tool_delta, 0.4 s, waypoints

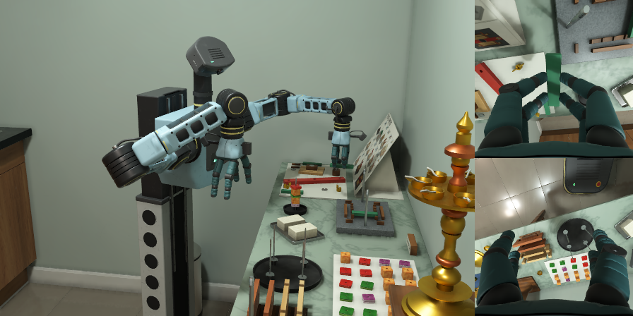R -14 481 1345, 0 100 0, 43 0 90, 112, tips 19 -66 131, 19 66 131, -19 66 131, -19 -66 131. L 391 616 1967, 0 100 0, -31 0 -95, 14, tips 19 14 130, 19 -15 131, -19 -15 131, -19 15 131. Base. Camera 776, 0 29 96, 100 0 0

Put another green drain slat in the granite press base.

R500500500500500500500r500500500 L560580471499500491486t500478489i500534479m500534478r500466479 B500500500
